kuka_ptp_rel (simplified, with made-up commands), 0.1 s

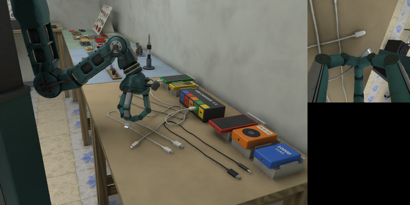R joints 65 -2 128 -12 -94 152, 124 -306 903, -45 -8 -89, -59 77 24, 0, tips 0 -9 137, 5 3 135, -8 5 137. Torso joints 707. Base. Camera -503 -675 1296, 83 38 -41, 42 -91 2

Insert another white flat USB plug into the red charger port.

PTP_REL {A1 -0.96, A2 -0.09, A3 0.44, A4 1.70, A5 -0.03, A6 -2.64}
GRIP(8.7)
